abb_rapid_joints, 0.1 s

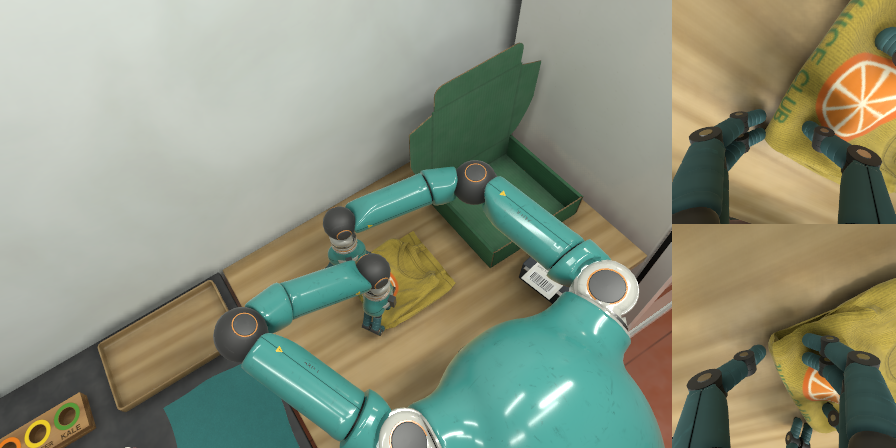R joints 123 27 -82 75 -82 85 4, 516 76 27, -1 1 -100, -34 -94 0, 40, tips 0 -29 145, 12 28 146, -12 28 146. L joints 135 58 -101 128 -80 67 32, 382 80 21, 0 -1 -100, 49 -87 1, 39, tips 0 29 145, 12 -27 147, -12 -28 147. Torso joints 366. Base. Camera -66 297 1189, 52 -19 -83, -54 -83 -15
T_ROB_R: MoveAbsJ [123.1,26.7,-82.2,75.5,-81.8,85.0,4.5], vmax, fine, tool0;
T_ROB_R: g_MoveTo 39.6;
T_ROB_R: Set_thumb [0.0,-28.8,145.4];
T_ROB_R: Set_index [11.5,28.0,146.5];
T_ROB_R: Set_middle [-11.5,27.8,146.3];
T_ROB_L: MoveAbsJ [134.6,58.2,-101.0,127.6,-80.0,66.6,32.0], vmax, fine, tool0;
T_ROB_L: g_MoveTo 39.5;
T_ROB_L: Set_thumb [0.0,28.9,145.2];
T_ROB_L: Set_index [11.5,-27.4,146.9];
T_ROB_L: Set_middle [-11.5,-28.0,146.5];
Set_torso [366.3];
Set_base [0.0,0.0,0.0];

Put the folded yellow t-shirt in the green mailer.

T_ROB_R: MoveAbsJ [122.9,26.9,-82.3,75.7,-82.1,84.6,4.6], vmax, fine, tool0;
T_ROB_R: g_MoveTo 33.4;
T_ROB_R: Set_thumb [0.0,-23.8,145.4];
T_ROB_R: Set_index [11.5,23.0,146.5];
T_ROB_R: Set_middle [-11.5,24.0,147.4];
T_ROB_L: MoveAbsJ [134.5,57.8,-101.2,127.3,-80.0,66.8,31.9], vmax, fine, tool0;
T_ROB_L: g_MoveTo 34.3;
T_ROB_L: Set_thumb [0.0,25.9,146.2];
T_ROB_L: Set_index [11.5,-21.4,146.9];
T_ROB_L: Set_middle [-11.5,-23.0,146.5];
Set_base [0.0,0.2,0.0];
